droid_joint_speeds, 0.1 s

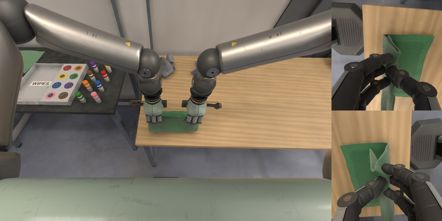R joints 109 27 -122 119 -62 5 0, 430 -121 948, -2 0 -100, -100 2 2, 3, tips 0 -10 145, 23 1 145, 0 11 147, -23 0 146. L joints 107 16 -118 113 -62 7 4, 432 49 949, -1 0 -100, 100 -3 -1, 1, tips 0 10 144, 23 0 144, 0 -9 147, -23 1 145. Torso joints 786. Base. Head 0 57. Camera 124 0 1499, 54 0 -84, 0 -100 0

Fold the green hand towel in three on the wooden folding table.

[-0.15, -0.06, -0.07, -0.34, 0.05, 0.09, -0.25, 1.00, 0.000, 0.000, 0.000, 0.000, 0.000, 0.000, 0.000, 0.000, 0.000, 0.000, 0.000, 0.000, -0.16, -0.08, -0.09, -0.42, 0.05, 0.16, -0.31, 1.00, 0.000, 0.000, 0.000, 0.000, 0.000, 0.000, 0.000, 0.000, 0.000, 0.000, 0.000, 0.000, 0.000, 0.000, 0.000, 0.00, 0.00, 0.00]
